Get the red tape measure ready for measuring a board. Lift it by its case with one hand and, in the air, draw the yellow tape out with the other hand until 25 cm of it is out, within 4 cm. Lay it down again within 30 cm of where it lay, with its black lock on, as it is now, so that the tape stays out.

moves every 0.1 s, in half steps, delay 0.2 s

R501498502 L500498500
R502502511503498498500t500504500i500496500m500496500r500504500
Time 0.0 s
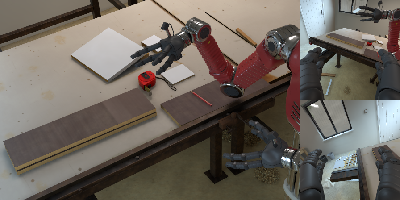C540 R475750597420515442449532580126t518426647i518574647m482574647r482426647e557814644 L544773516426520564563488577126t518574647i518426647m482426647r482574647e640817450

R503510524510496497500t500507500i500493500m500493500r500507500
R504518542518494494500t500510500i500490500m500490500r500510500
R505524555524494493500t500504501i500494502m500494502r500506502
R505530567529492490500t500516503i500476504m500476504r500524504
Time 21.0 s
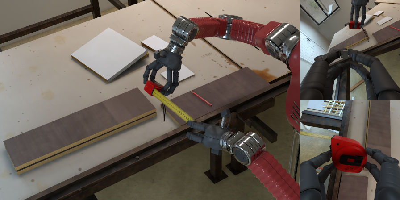C540 R481783607450582472439490579068t515456646i518540647m482538647r482461647e557772680 L509776539439530573574555538000t518499643i518488644m482495645r482505645e600795447

hold
Rt504518498i499475495m499480496r499517497
Ri499475495m499480496r498517497
Ri498475495m498480496r498517497
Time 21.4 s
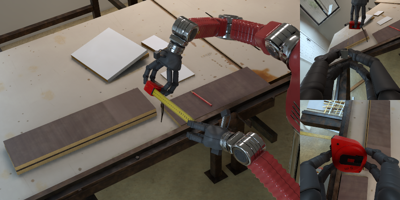C540 R481783607450582472439490579068t515456646i518540647m482538647r482461647e557772680 L509776539439530573574555538000t518499643i518488644m482495645r482505645e600795447

Ri498475495m498480496r498517497
Ri498475495m498480496r498517497
Rt504520497i498473494m498478495r498519496 Lt500483489i499532482m500531479r500469479
Rt504522497i498471494m498476495r498521496 L503500505t500494497i500512496m500512495r500488495
Ri498470493m498475494r498522495 Lt500501500i500501500m500500501r500500501
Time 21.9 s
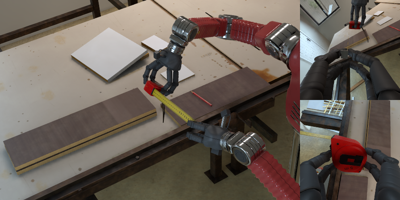C540 R481783607450582472439490578069t516456646i518540647m482538647r482461647e557772680 L509776539439530573574555538000t518499643i518488644m482495645r482505645e600795447

Ri497470493m497475494r497522495 L503500505i500501500m500499500r500501500
Ri497470493m497476495r497522495 L500498504t500502500i500502499
Ri497470493m497476495r497522495 L499496503i500503499m500500499r500500499
Ri497470493m497476495r497522495 L500496500t500503500i500503498m500498499r500502499
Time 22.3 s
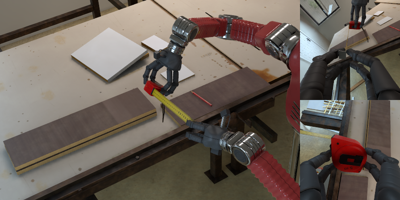C540 R481783607450582472439490579068t517456646i518540647m482538646r482461646e557772680 L509776539439530573574555538001t518500643i518482647m482493646r482507646e600795447

Ri497470493m497477495r497522495 L502494499t500511502i500499498m500493500r500507500
Ri497470493m497477495r497522495 L503492498t500516503i500495499m500489501r500511501
Ri497471493m497477495r497522495 L508492493t500518503i500491499m500486501r500514501
Ri497471493m497478495r497522495 L513490487t500516502i500488499m500486501r500514501
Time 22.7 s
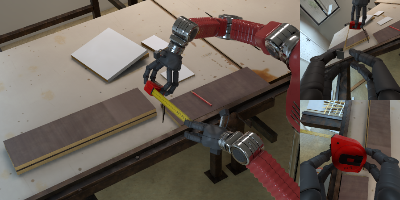C540 R481783606450582471440491579068t518456647i518540647m482537646r482461646e557772680 L508775538439531573574555538014t518507644i518477646m482489645r482511645e599794447

Ri497471493m497478495r497522495 L521486480t500514501i500487499m500487501r500513501
Ri497471493m497478495r497522495 L527484475t500513500i500487498m500487500r500513500
Ri497471493m497478495r497522495 L527486475i500492499r500509500
Ri497471494m497479496r497522496 L521488480i500497500
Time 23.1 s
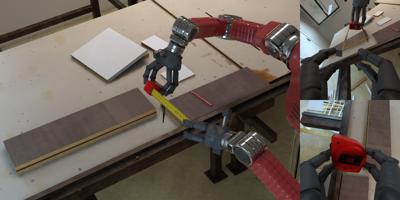C540 R481783606450582472440491580068t518456647i518540647m482536646r482461646e557772680 L511773535439531573574555538053t518528647i518458646m482473647r482527647e601793445

Ri497471494m497479496r497521496 L513490490i500504501
R501496502497502499500i497471494m497479496r497521496 Li500507501
Ri497471494m497479496r497521496 Li500507501
Ri497471494m497479496r497521496 Li500506501
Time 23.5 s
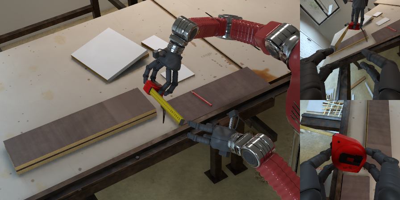C540 R481783607450582472442493581068t520456647i518540647m482536646r482462646e556771680 L515771532439531573574555538062t518534646i518456646m482466646r482534647e604792441

Ri497470494m497479496r497521496
Ri497470494m497479496r497521496 Li500504500
R504496502i497470493m497479495r497521495 L502496499i500503500
R503496512502500499500i497470493m497479495r497521495 L508492493i500503500
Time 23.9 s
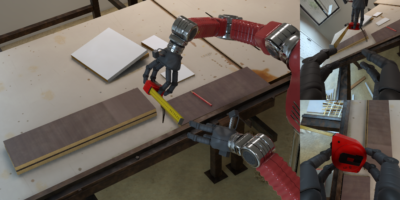C540 R481783607450582471443494582068t520456647i518540647m482536647r482462646e557772680 L514771532439531573574555538055t518534646i518463647m482466646r482534647e604792441

R502498527505498497500i498470493m497479495r497521495 L513488487
R504500542507498496500i498470493m498479495r498521496 L518482480
R506502557508498493500i498470493m498479495r498521496 L525478471
R506502576511498491500i498470493m498479495r498521496 L533470462
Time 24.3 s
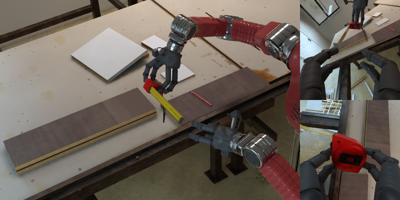C540 R481783610452583473442492581068t520456647i518540647m482536646r482462646e557773680 L516770530439531573574555538052t518534646i518466647m482466646r482534647e605792440

R505502595514498489500i498470493m498479495r498521496 L541464455
R508504603515498486500i498470493m498479495r498521496 L539464456
R507504605515498486500i498470493m498479495r498521496 L534470463
R506504608517498485500i498470493m498479495r498521496e523486514 L526474470
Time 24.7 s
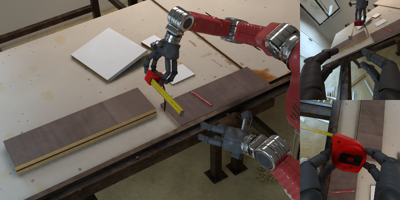C540 R482785628458588479440490579068t520456647i518540647m482536646r482462646e562776680 L523764521439531573574555538052t518534646i518466647m482466646r482534647e611789433

R506504608518500487500i498470493m498479495r498521496e524470521 L522480478
R505504606518498487500i498470493m498479495r498521496e526460524 L512488488
R504506605518498487500i498470493m498479495r498521496e520466518 L504496495
R504510607517498485500i499470493m498479495r498521496e516466516
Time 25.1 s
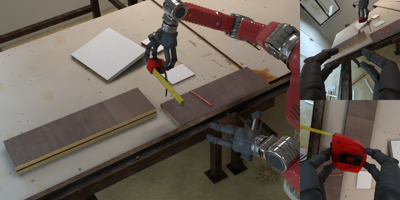C540 R484787650467594489438487577068t520456647i518540647m482536646r482462646e567775683 L528759516439531573574555538052t518534646i518466647m482466646r482534647e616785428

R501514607517498485500i499470493m499479495r499521496e510468513
R496522603517498485500t499522496i499470493m499479495r499521496e501470509
R489530595515498486500i499470493m499479495r499521496
R479548589514498485500i499470493m499479495r499521496
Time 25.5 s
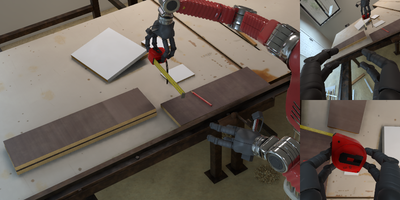C540 R484790673478597500435485574068t520456647i518540647m482535646r482462646e571767686 L528759515439531573574555538052t518534646i518466647m482466646r482534647e617785428

R470562571511498484500
R460576547508498486500
R452586524504498488500
R450590509501498490500
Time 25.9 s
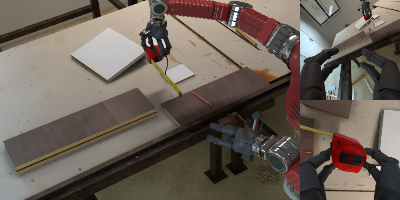C540 R478805691491599508431488572068t520457646i518540647m482536646r482462646e564761686 L528759515439531573574555538052t518534646i518466647m482466646r482534647e617785428

R449590505499498491500
R458576504500498493500
R469562502501500495500
R480548502
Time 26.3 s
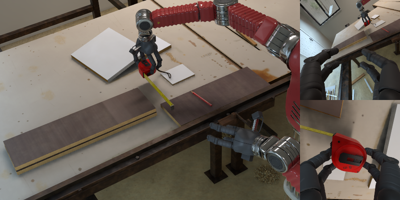C540 R469822693498600508430493571068t520457646i518540647m482536646r482462646e554754683 L528759515439531573574555538052t518534646i518466647m482466646r482534647e617785428

R489538502
R494530501498500501500
R497522502
R498516501
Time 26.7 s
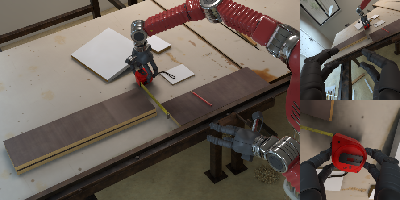C540 R466833693500600509430494571068t520457646i518540647m482536646r482462646e542746677 L528759515439531573574555538052t518534646i518466647m482466646r482534647e617785428

R500510500
hold
R500498500
hold
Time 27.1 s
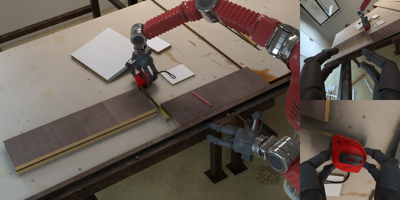C540 R465837694500600509430494571068t520457646i518540647m482536646r482462646e539744674 L528759515439531573574555538052t518534646i518466647m482466646r482534647e617785428

hold
R503498501500500500500t499516498i500477496m500484497r500516498
Rt500506500i500492500m500495500r500505500
Rt500499500i500501500m500501500r500499500
hold
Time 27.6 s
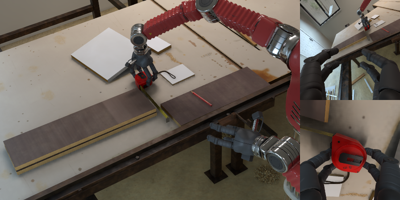C540 R465837693500600509430493571068t520456646i518540647m482536646r482462646e539744674 L528759515439531573574555538052t518534646i518466647m482466646r482534647e617785428

Rt500499500
R500498500i500500499m500501500r500499500
Rt500497500i500502500m500502500r500497500
Rt500493500i500507500m500509500r500491500
Rt499489500i500510500m500514500r500488500
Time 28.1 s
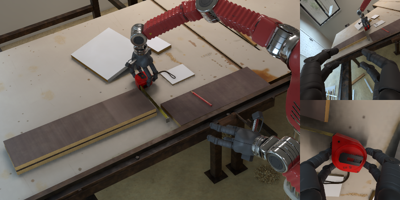C540 R465837693500600509430494571073t520454647i518543646m482538647r482459646e538744674 L528759515439531573574555538052t518534646i518466647m482466646r482534647e617785428

Rt499494500i500508500r500491500
Rt499499500i500504500
Rt499503500
R503496501
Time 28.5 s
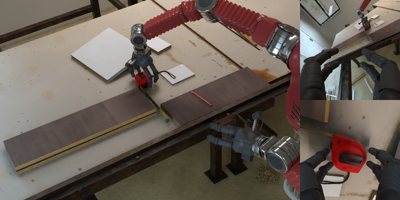C540 R465837693500600509430494571091t519445647i518552647m482551647r482449646e538743674 L528759515439531573574555538052t518534646i518466647m482466646r482534647e617785428

R502484499
R501472497
R500456496
R503450493501500502500
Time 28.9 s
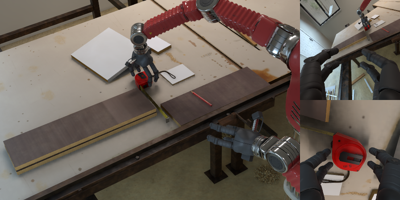C540 R465835693500600509430494571089t518448647i518552647m482552647r482448646e539744675 L528759515439531573574555538052t518534646i518466647m482466646r482534647e617785428

R509444488503498505500
R515442486508500509500e560570530
R516440488510500513500e556568523
R520438483512500516500e554560517
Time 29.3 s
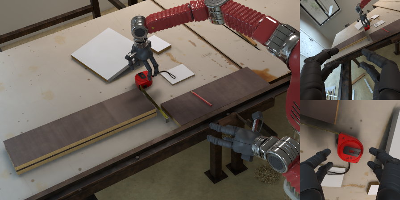C540 R466824691497599510429491570089t518448647i518552647m482552647r482448646e546749680 L528759515439531573574555538052t518534646i518466647m482466646r482534647e617785428

R524432478515500521500
R525436480515502521500
R523450484515502517500
R513468487508500509500
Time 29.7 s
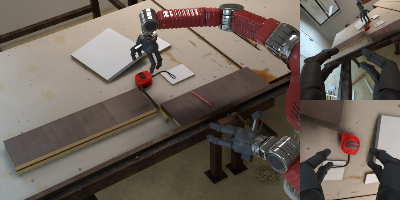C540 R470810688482596521433473569089t518448647i518552647m482552647r482448646e562765684 L528759515439531573574555538052t518534646i518466647m482466646r482534647e617785428

hold
R502496499500500500500
hold
hold
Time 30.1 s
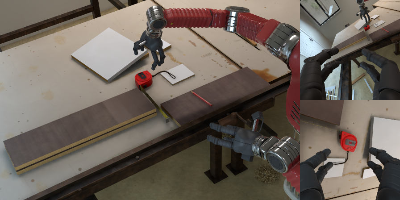C540 R472806686478594524434467568089t518448647i518552647m482552647r482448646e564766685 L528759515439531573574555538052t518534646i518466647m482466646r482534647e617785428

hold
hold
R501498502
hold
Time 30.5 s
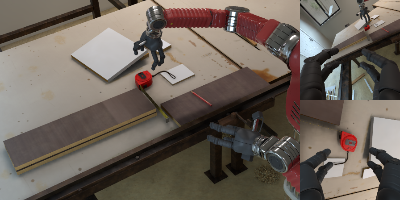C540 R472806686478594524434467568089t518448647i518552647m482552647r482448646e564766685 L528759515439531573574555538052t518534646i518466647m482466646r482534647e617785428

hold
hold
hold
hold
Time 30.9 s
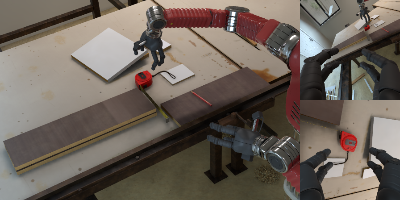C540 R472806686478594524434467568089t518448647i518552647m482552647r482448646e564766685 L528759515439531573574555538052t518534646i518466647m482466646r482534647e617785428

done
